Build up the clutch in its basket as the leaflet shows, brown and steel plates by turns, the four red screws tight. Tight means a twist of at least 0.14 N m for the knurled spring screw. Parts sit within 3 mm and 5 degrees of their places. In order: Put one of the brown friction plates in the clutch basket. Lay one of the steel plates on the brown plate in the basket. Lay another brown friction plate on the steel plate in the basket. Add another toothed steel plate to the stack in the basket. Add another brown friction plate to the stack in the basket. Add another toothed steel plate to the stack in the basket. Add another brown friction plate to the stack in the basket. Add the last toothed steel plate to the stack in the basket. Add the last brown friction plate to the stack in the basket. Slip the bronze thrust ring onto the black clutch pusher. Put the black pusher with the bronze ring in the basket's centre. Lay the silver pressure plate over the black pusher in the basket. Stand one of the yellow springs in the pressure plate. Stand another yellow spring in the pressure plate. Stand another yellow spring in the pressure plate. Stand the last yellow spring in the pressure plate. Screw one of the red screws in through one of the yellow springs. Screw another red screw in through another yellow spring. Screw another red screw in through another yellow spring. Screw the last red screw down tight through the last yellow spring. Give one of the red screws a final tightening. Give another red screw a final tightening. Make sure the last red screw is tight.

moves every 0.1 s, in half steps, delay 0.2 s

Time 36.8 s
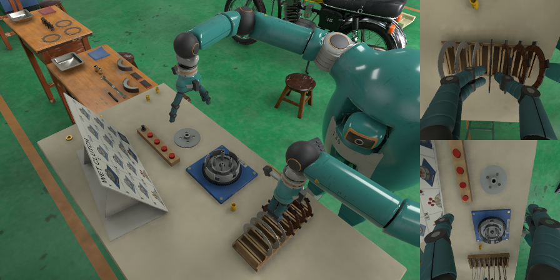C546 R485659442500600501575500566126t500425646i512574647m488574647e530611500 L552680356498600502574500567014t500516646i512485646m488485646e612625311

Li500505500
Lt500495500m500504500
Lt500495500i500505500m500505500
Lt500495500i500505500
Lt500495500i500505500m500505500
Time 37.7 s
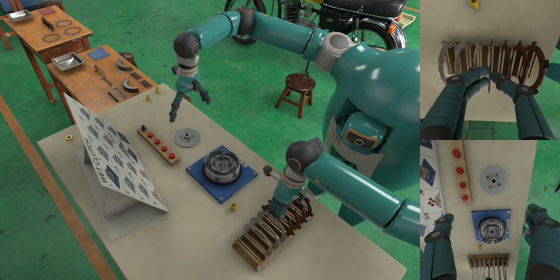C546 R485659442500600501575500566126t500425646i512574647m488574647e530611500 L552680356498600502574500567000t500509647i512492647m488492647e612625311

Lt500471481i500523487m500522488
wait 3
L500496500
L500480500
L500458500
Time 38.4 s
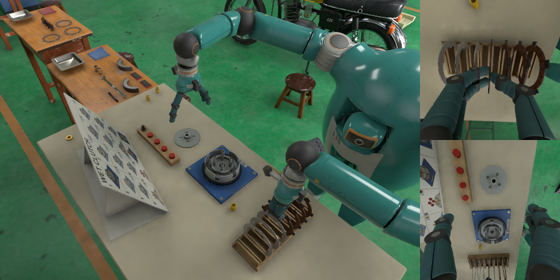C546 R485659442500600501575500566126t500425646i512574647m488574647e530611500 L552680356498600502574500567000t500506645i512493646m488493646e612625311

L500432500
L500412500e499448506
L497400500498502501500e500440507
L496402505493508508500
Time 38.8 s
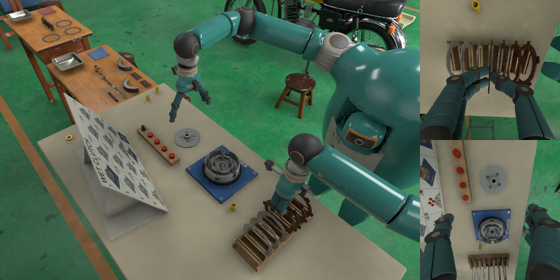C546 R485660442500600501575500566126t500425646i512574647m488574647e530611500 L552672356498600502574500567000t500506645i512493646m488493646e612621311

L488432527484522525500
L474462552475536544500
L464496575473542550500
L458518584476544551500
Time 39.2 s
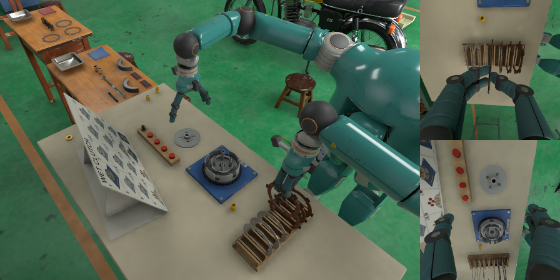C546 R485660442500600501575499566126t500425646i512574647m488574647e530611500 L551652359489599496578511561000t500506645i512493646m488493646e612609313

L455532589480544553500
L456536588486542555500e474530522
L461544587490542557500
L463552583493542558500
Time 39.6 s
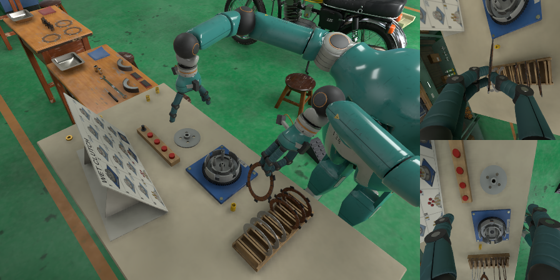C546 R485660442500600501575500566126t500425646i512574647m488574647e530611500 L541654375451586488581551530000t500506645i512493646m488493646e606610318

L463558580498542557500
R500500500 L465560576500542557500
L469562571502542556500e508610504
L473564560504540552500e519612506
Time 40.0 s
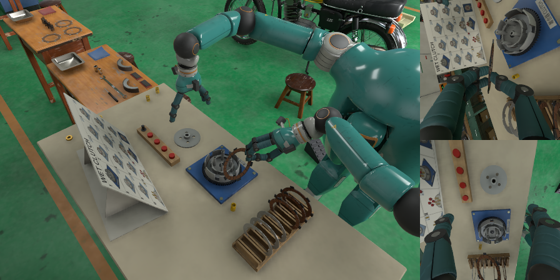C546 R485659442500600501575500566126t500425646i512574647m488574647e530611500 L531664393418558503558581504000t500506645i512493646m488493646e602624322

L483558538506532541500e530600497
L494548515504522529500t500473483m500522488e535580494
L498530504505512516500e524548495
L500512500502504506500e510518497
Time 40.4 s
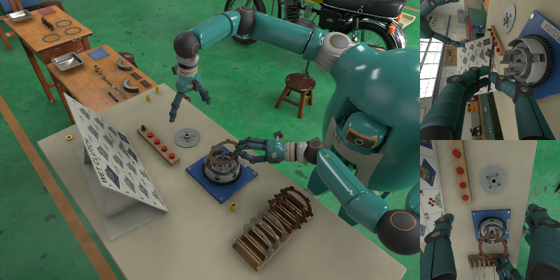C546 R485659442500600501575500566126t500425646i512574647m488574647e530611501 L525676406407525527524597493000t500506645i512493646m488493646e605646323

hold
hold
hold
hold
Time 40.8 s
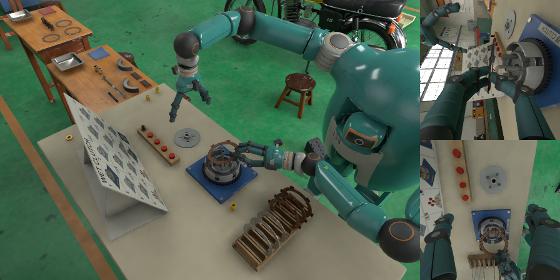C546 R485659442500600501575500566126t500425646i512574647m488574647e530610501 L525679407407518532517598494000t500506645i512493646m488493646e608652322

hold
L499516498500498497500
L496530498502496496500
L497536500502498496500
L498530501502498499500
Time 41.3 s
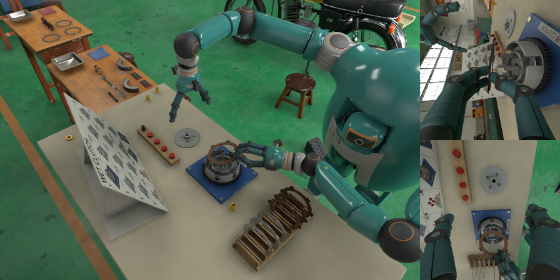C546 R485659442500600501575500566126t500425646i512574647m488574647e530610501 L525681407407519532518598494000t500506645i512493646m488493646e608652322

L500526500502498499500e502514506
L500522500
L500512500
hold
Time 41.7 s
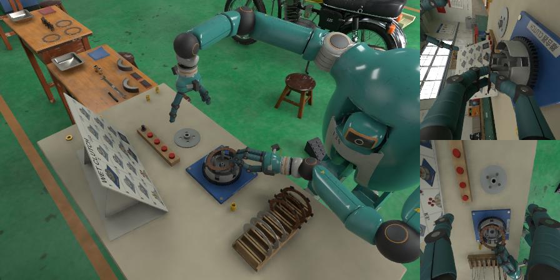C546 R485660442500600501575500566126t500425646i512574647m488574647e530611500 L524688407407520530520598496000t500506645i512493646m488493646e609657324

hold
Lt500480488i500518491m500517491
Lt500493497i500506498m500506498
L500498500t500501500i500499500m500499500
L500496500t500502500i500498500m500498500
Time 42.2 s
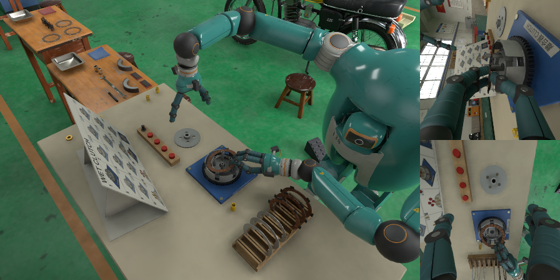C546 R485659442500600501575500566126t500425646i512574647m488574647e530611501 L524689407407520530520598496000t500507645i512493646m488492646e609658324

L497496500t500503500i500497500m500497500
L497496500t500504499i500496499m500496499
L500496500t500507500i500495500m500494500
L503496500t500508500m500496500
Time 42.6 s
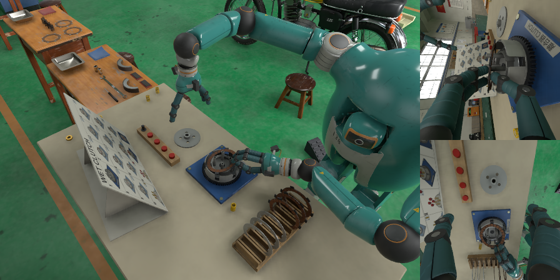C546 R485659442500600501575500566126t500425646i512574647m488574647e530611501 L524688406407520530520598496003t500509645i512490647m488490646e609658324

L508496497t500508501
L514496495
L527496490
L538490484499498496500t500499500
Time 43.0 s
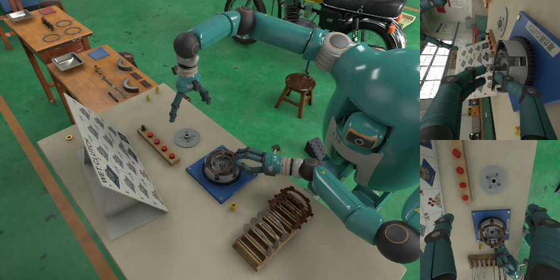C546 R485660442500600501575500566126t500425646i512574647m488574647e530611501 L525688406407520530520598496015t500517645i512486647m488485646e609657324

L527470472499486478500t500497500e490450483
L508450461498472461500e464408492
L502452439503464448500e470394490
L502468413507462440500e494400475
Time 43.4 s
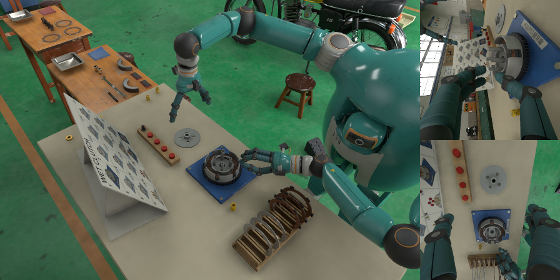C546 R485659442500600501575500566126t500425646i512574647m488574647e530611500 L531683402408530524530595497015t500517645i512486647m488485646e611653320

L503476395510462440500e510406467
L503478390513460440500e517414470
L504478392513460440500e519424478
L503478395513462440500e515436486
